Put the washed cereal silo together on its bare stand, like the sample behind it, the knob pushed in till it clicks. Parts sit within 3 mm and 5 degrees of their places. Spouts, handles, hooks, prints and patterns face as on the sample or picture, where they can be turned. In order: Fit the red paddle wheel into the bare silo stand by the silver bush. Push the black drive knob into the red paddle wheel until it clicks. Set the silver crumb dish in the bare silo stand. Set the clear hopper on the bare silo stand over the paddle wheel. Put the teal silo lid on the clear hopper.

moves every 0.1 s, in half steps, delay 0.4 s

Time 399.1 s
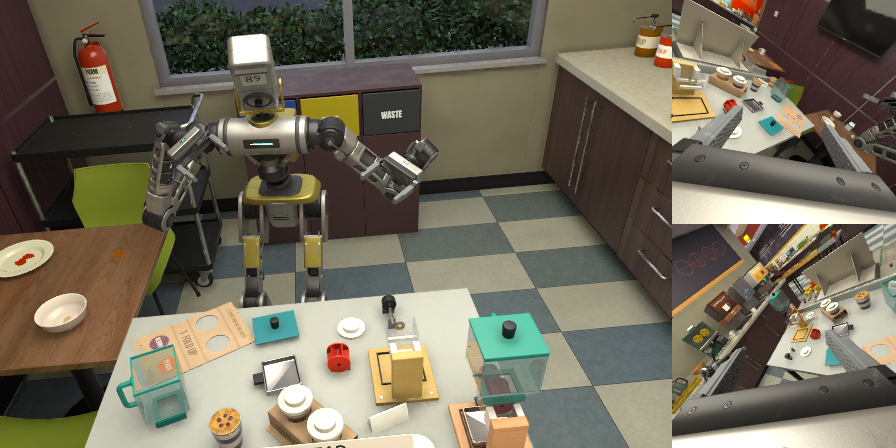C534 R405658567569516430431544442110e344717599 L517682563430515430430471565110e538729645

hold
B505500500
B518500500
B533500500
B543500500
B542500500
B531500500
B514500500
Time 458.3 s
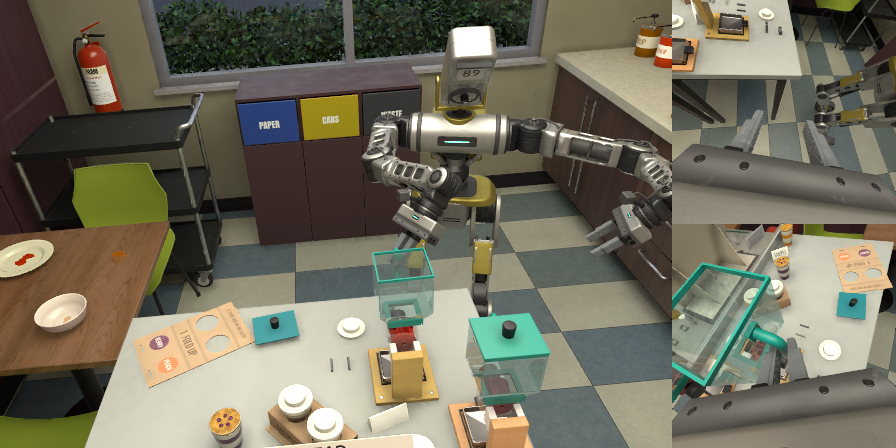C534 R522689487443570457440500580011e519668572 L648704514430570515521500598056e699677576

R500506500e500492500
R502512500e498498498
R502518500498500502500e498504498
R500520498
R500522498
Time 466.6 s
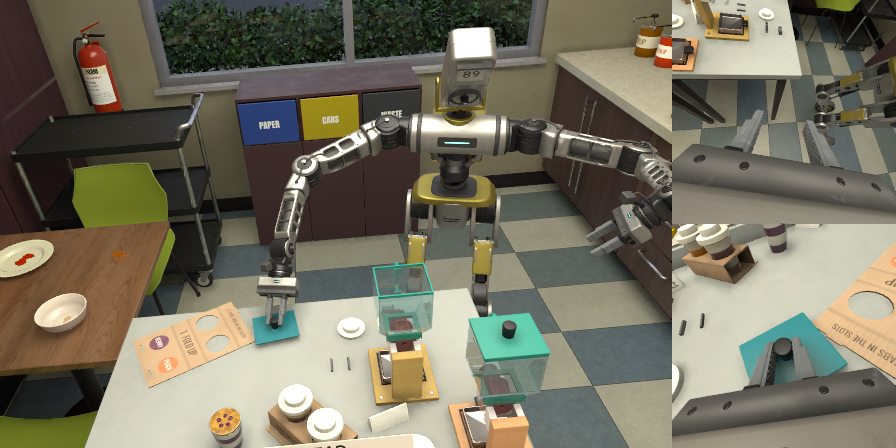C534 R442755508491557419401500511023e464694617 L648704514430570514521500598056e699678576

R514418502500502500500
R524410503e489444524
R532406505
R536406507
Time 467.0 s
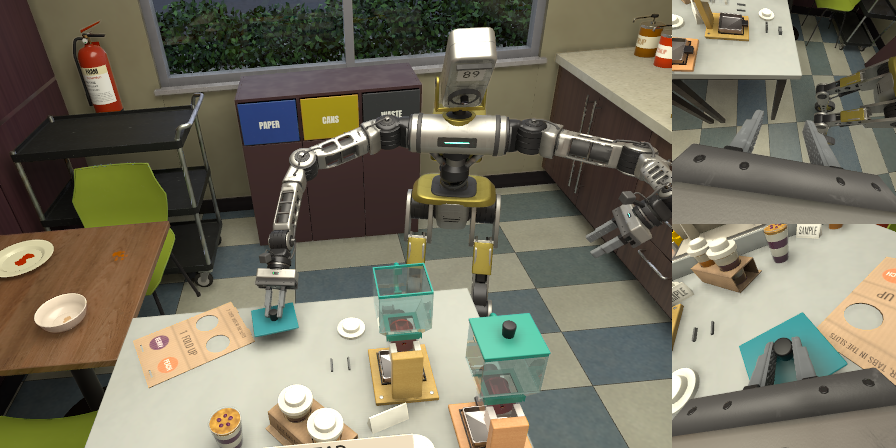C534 R443743509491557419401500511023e462686620 L648704514430570515521500598056e699678576

R538406507500502500500
R540402507
R542404507500502500500
R542404507
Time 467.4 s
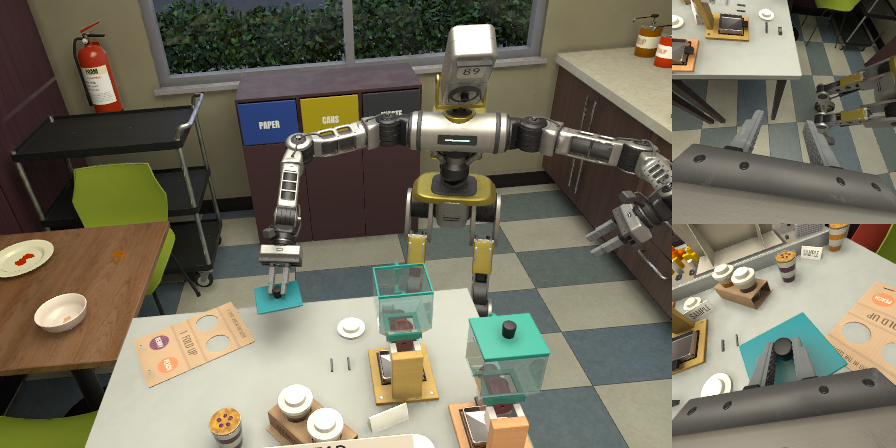C534 R448726510490557419401499512023e460678623 L648704514430570515521500598056e699676576

R542404505500502498500e502470502
R546406505e506464492
R550408502500502500500
R556412496
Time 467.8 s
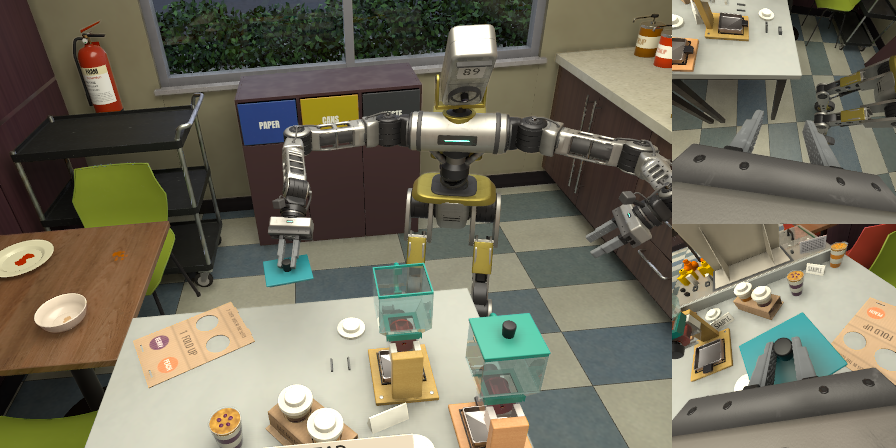C534 R457704511488557419401499514023e459673628 L648704514430570515521500598056e699676576

R562418490500502500500
R572432484500504500500
R579444477500504500500
R585460467500504500500
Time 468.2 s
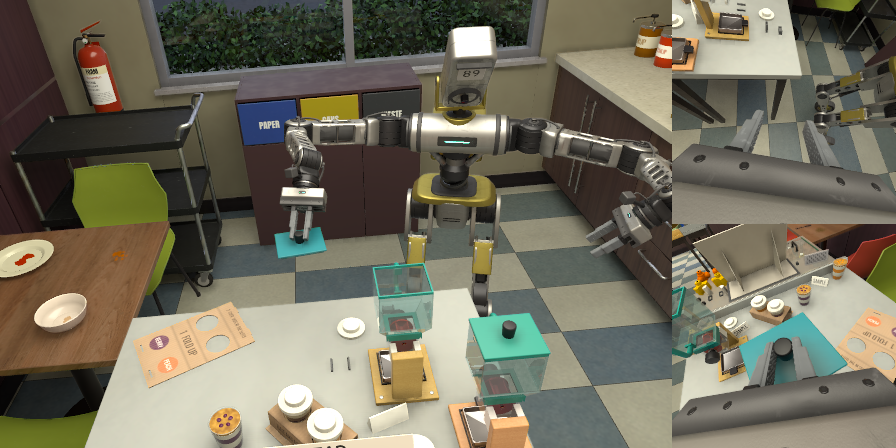C534 R469681512487557419401500516023e460664625 L648704514430570514520500598056e699677576

R587474459500506500500e542464437
R586488449500506500500e550466432
R584496443500504500500
R580502435500504500500
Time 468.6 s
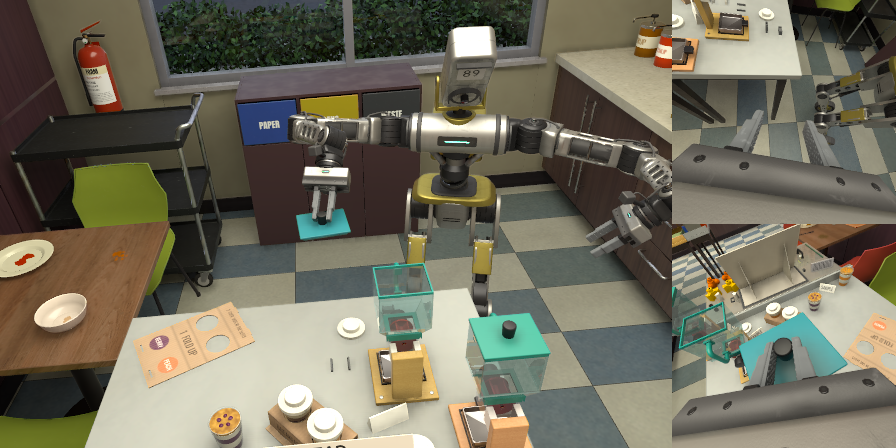C534 R483670508485557419402500518023e464659618 L648704514431570514521500598056e699677576

R576500430498506500500
R570498424
R564500420498504500500
R556504420500504500500
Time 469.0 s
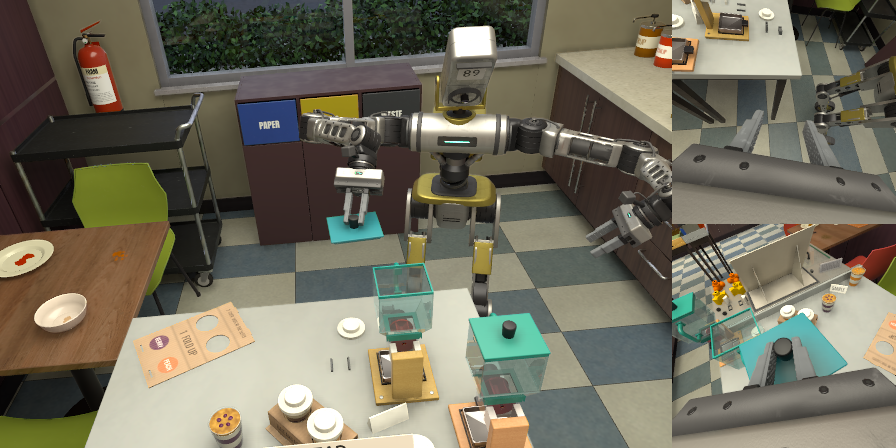C534 R502667496482558420402500522023e475652603 L648704514431570514521500598056e699677576

R548506424
R536510437498502502500
R525514453
R513510470
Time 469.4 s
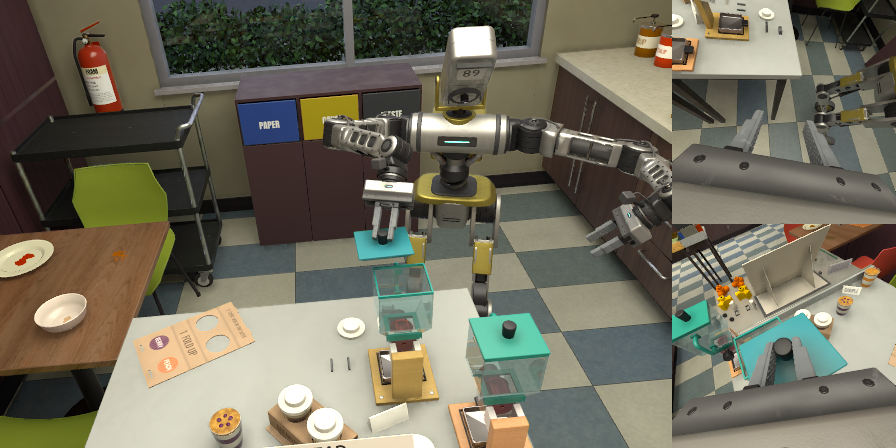C534 R517667479479558421403500526023e492650587 L648704514431571514520500598056e699677576

R505508484
hold
R500502498
hold
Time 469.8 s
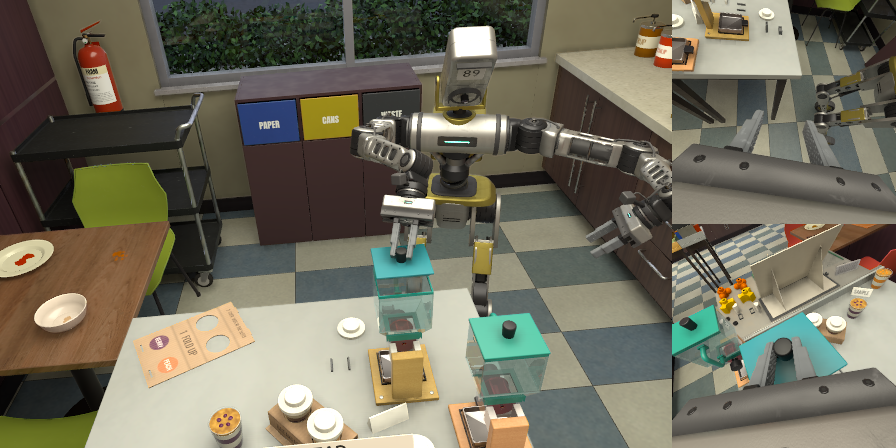C534 R525670467477557421404499527023e511653577 L648704514431570514520500598056e699677576

hold
hold
hold
hold
R498504498
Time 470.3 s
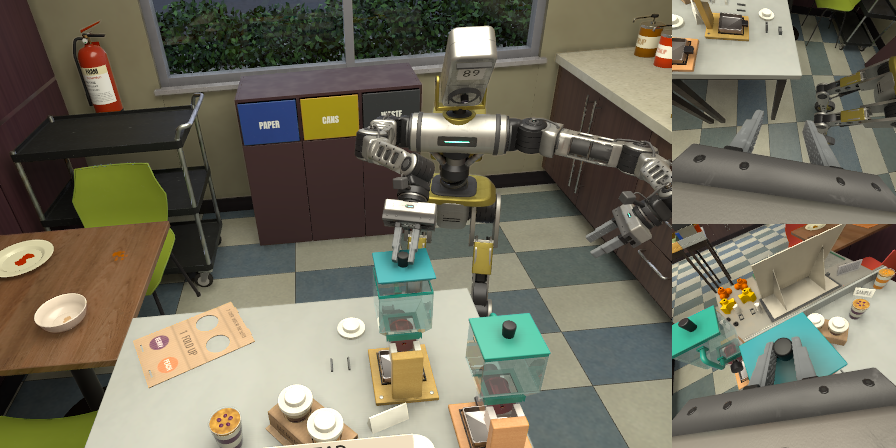C534 R525671465477557421404499527023e515655575 L648704514430570515521500598056e699677576

R498510498
R498518500502500498500
R498522500
R500526500
R500524500
R500520500
R500516500
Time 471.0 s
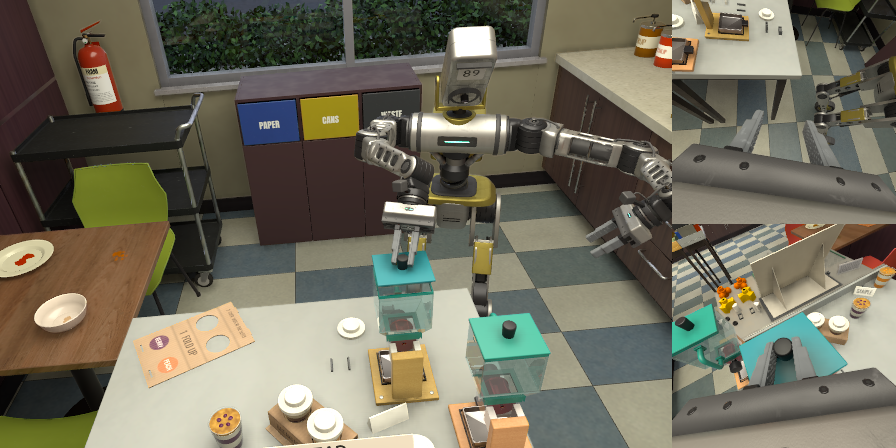C534 R525673465478558421404500527023e514655575 L648704514430570515521500598056e699677576

R500510500
R498508500
hold
hold
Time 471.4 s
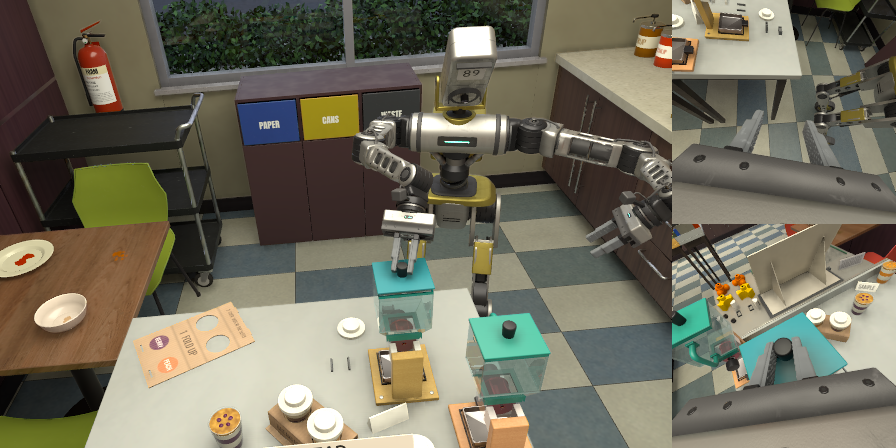C534 R525678465478558421404500527023e512658575 L648704514430570515521500598056e699677576

hold
R500508500
R500510500
R500514498
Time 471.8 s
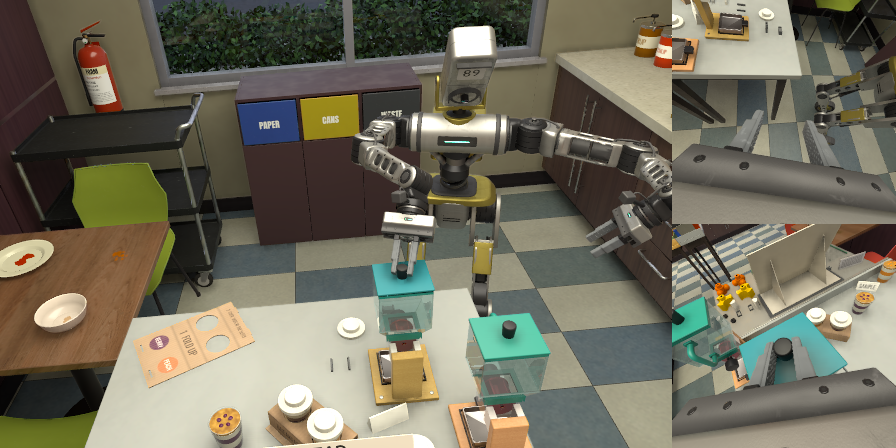C534 R525679465478557421404500527023e512658575 L648704514430570514521500598056e699677576

R500518498
R500522498
R500530496
R500536496
R500540496
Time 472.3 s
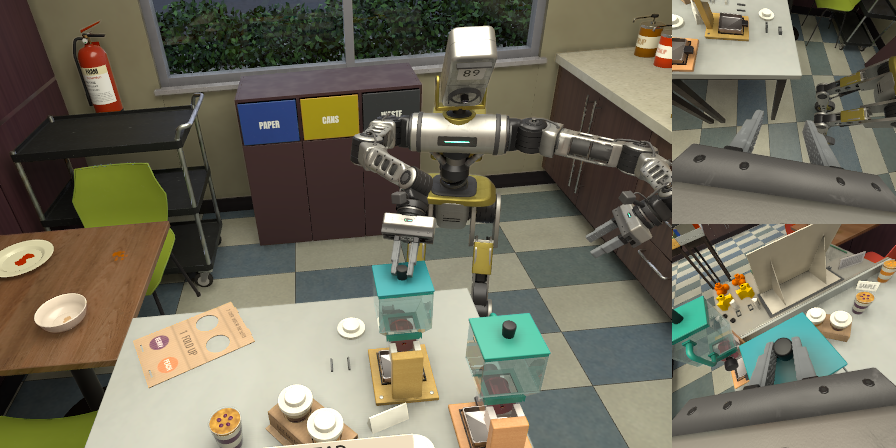C534 R525680465478557421404500527023e512658575 L648704514430570514521500598056e699677576

R500542496
R500544496
hold
hold
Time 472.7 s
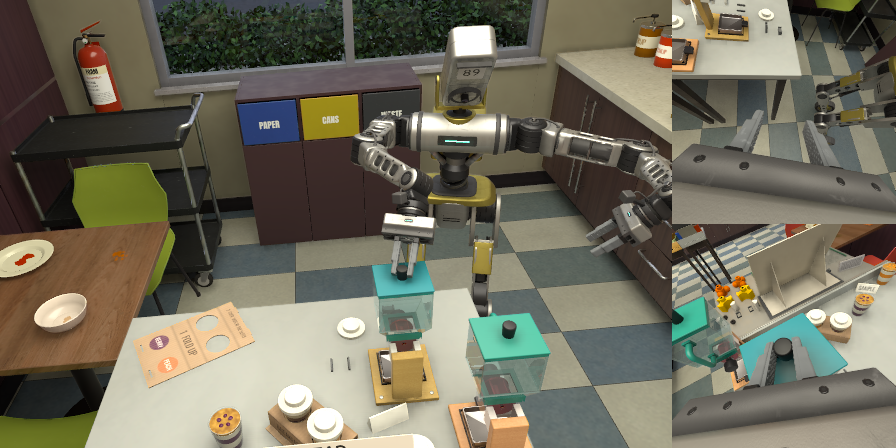C534 R525680465477556420404500527023e511659575 L648704514430570514521500598056e699677576

R500540496
R500534498
R500524498
R500514500
R500508500
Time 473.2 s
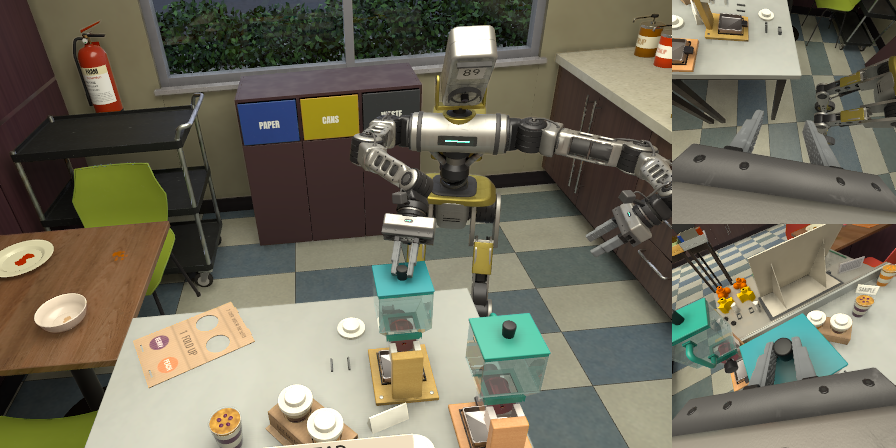C534 R525680465477555419404500527023e511659575 L648704514430570514521500598056e699677576

R500502500504500498523
hold
hold
hold
